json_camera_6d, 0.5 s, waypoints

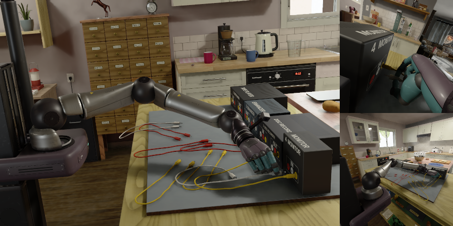R 310 185 1097, 47 87 -14, -1 -16 -99, 0, tips 18 35 106, 19 56 108, 7 45 63, -10 43 56, -22 42 51. Base. Camera 547, -8 -96 -28
{"arm": {"position": [0.310, 0.185, 1.097], "rotation": [0.883, -0.464, 0.065, -0.010, -0.158, -0.987], "gripper": 0.000, "thumb": [0.018, 0.035, 0.106], "index": [0.019, 0.056, 0.108], "middle": [0.007, 0.045, 0.063], "ring": [-0.010, 0.043, 0.056], "little": [-0.022, 0.042, 0.051]}, "base": [0.000, 0.000, 0.000]}

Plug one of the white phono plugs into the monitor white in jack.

{"arm": {"position": [0.318, 0.183, 1.097], "rotation": [0.886, -0.461, 0.046, -0.025, -0.148, -0.989], "gripper": 0.000, "thumb": [0.018, 0.043, 0.102], "index": [0.020, 0.049, 0.104], "middle": [0.007, 0.045, 0.063], "ring": [-0.010, 0.043, 0.055], "little": [-0.022, 0.042, 0.051]}, "base": [-0.001, 0.000, 0.000]}
